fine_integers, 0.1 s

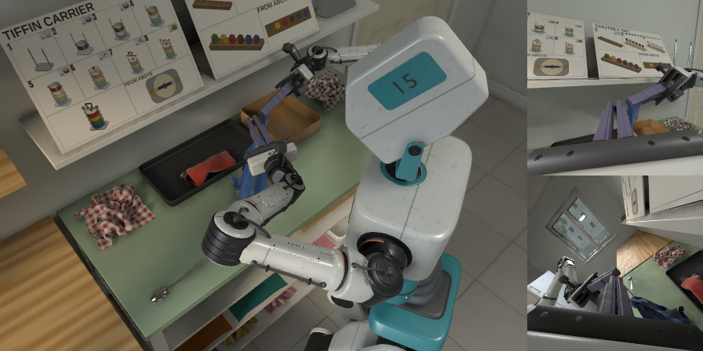R 483 -151 1101, 23 96 -18, 58 -28 -76, 2. L 495 -102 1097, 73 -69 2, -68 -72 14, 8. Base. Camera 51 764 1942, 29 -61 -74, -90 -43 0
48323,-15122,110103,-17535,-4027,-6632,158,49472,-10212,109674,17588,-5576,17033,808,0,0,0

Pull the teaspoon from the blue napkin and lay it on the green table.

48327,-15125,110706,-17428,-3971,-6652,2,49353,-10207,108744,17780,-5686,16887,0,0,-3,2
